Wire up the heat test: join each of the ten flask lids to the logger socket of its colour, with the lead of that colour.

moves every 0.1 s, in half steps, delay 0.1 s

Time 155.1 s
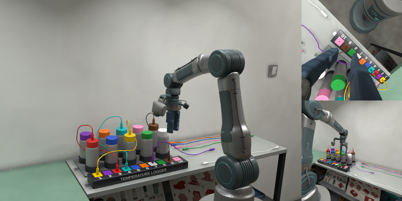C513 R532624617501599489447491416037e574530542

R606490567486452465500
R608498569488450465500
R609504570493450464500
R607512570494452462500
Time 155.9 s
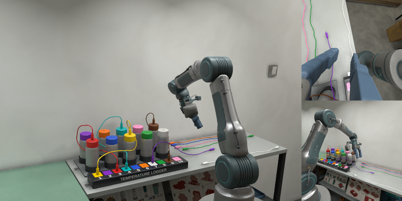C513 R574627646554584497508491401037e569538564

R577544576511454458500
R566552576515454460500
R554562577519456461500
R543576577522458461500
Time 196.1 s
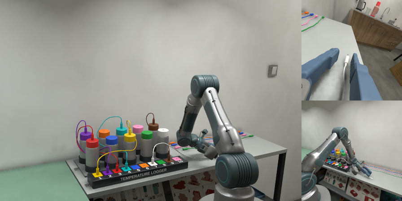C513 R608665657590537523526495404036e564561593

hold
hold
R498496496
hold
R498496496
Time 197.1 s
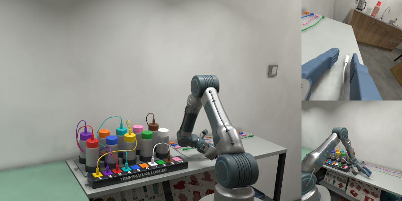C513 R609666658590538523527495404036e564561593

R516518506
R513512501
R513512498
hold
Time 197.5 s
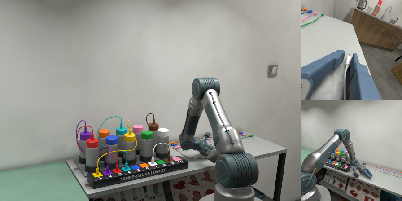C513 R613670659590538523527495404021e566564596

hold
R503500497500500500490
R503500497500500500479
hold
hold
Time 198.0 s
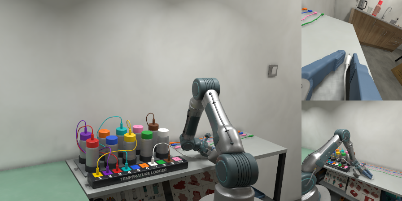C513 R613671659590537524527495404012e566565597

hold
hold
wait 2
R488480492499502504500
R473454489496504510500
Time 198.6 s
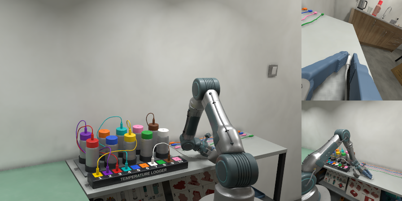C513 R613671659590538523527494404011e566565597

R453424484492508520500
R441410481490512529500
R430402482488516537500
R423398481486518545500
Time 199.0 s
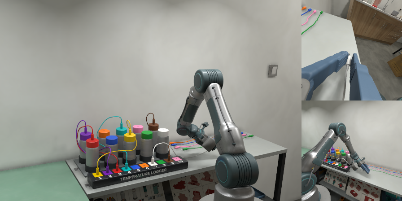C513 R603656656584552515522493403011e566554586

R419398483487520550500
R416398483490522553500
R413402483491522554500
R410404483493522556500
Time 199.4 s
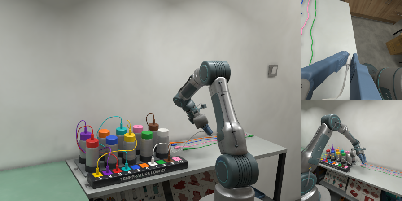C513 R586635653562579500511491401011e570543573

R407410483493524556500
R400414485495524555500
R393422484500524557500
R387428484503524557500
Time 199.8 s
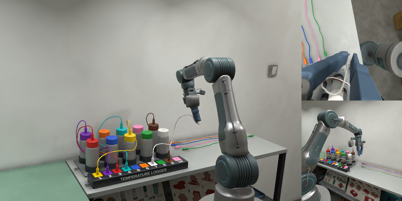C513 R566617650527596490499490401011e573539567

R380442486505526556500
R374460490508526553500
R372486495511526553500
R381512497514526550500
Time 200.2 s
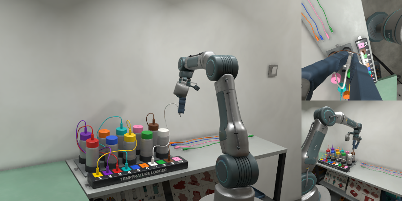C513 R541607648488599494485492401011e574536562

R409542498512522541500
R439564499508516529500
R467566500505508518500
R487554499503504508500
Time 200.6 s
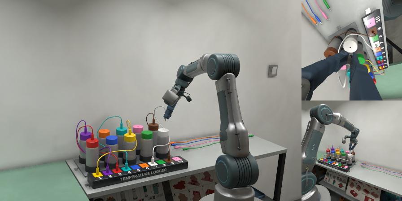C513 R525617649463593504474493404011e575534558

R497530497
hold
hold
hold
R500498497
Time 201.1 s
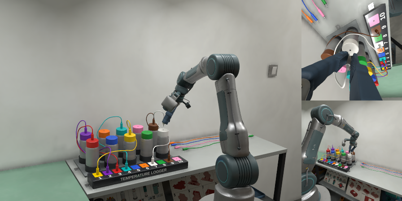C513 R524623649462592505473494404011e574535559

R500504497
R498516496
R497522494
R497520494
R498512496
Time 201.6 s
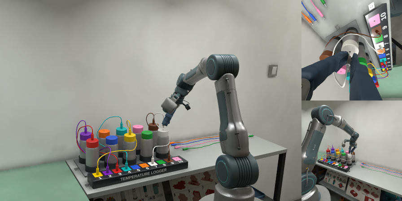C513 R523626648462592505473494404011e574535559

R500510497
R500510497
R501512496
R501510496
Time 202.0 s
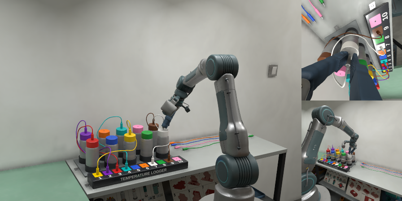C513 R523628648462592505473494404011e574535560

hold
hold
hold
R501508496498500493500
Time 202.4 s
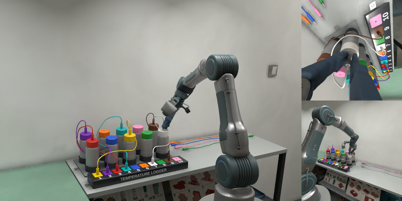C513 R523629648461592505473494404011e574536560

R503514497495498487500
R503518497
R503522497497500494500
R503528494
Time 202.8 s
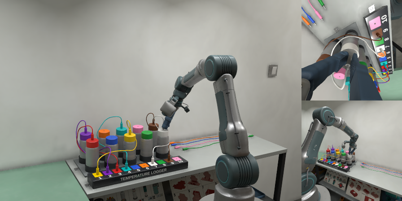C513 R524630649465594504474494404011e573536561

R503530494
R501524496
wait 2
R501512496
R501504496
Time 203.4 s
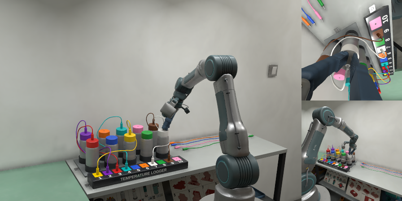C513 R524631648465594505473495404011e573536561

R501498496
R500494497
hold
hold
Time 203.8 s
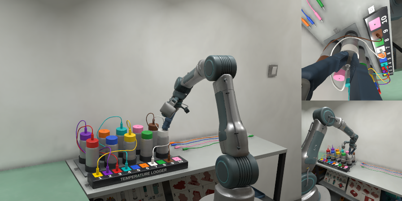C513 R524631648467594504473494404011e572536561

R500494497500500500511
hold
hold
hold
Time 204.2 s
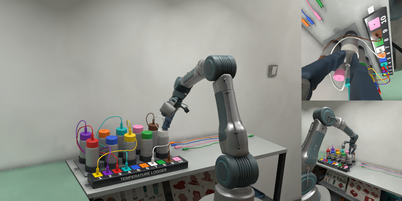C513 R524631648467594503473494404022e572536561

hold
R503498494
R505494494
R515476492500502500500
R524452492498506496500
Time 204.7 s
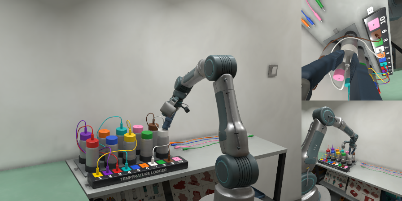C513 R524630648467594503473494404022e573536561

R525422493497518489500
R518404498492532482500
R509402505489542479500
R505416510485548478518
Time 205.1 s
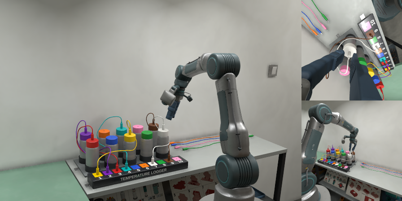C513 R529614647476597504457493410022e574534556

R506436511482552481500
R513450512482554484500
R522466512484554485500
R529478510482552487500
